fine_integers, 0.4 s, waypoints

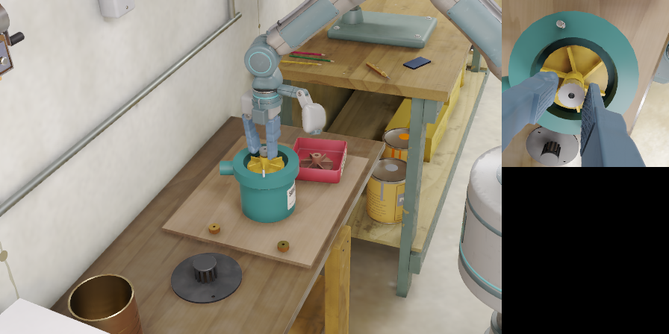R 608 153 182, 0 0 -100, -100 1 0, 31. Base. Camera -58 1294 1017, 45 -70 -55, -86 -50 -6
60816,15262,18178,22120,-22254,-24,3086,0,0,0

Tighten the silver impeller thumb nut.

61229,14492,18214,27497,-15124,-51,0,-1,-3,-2
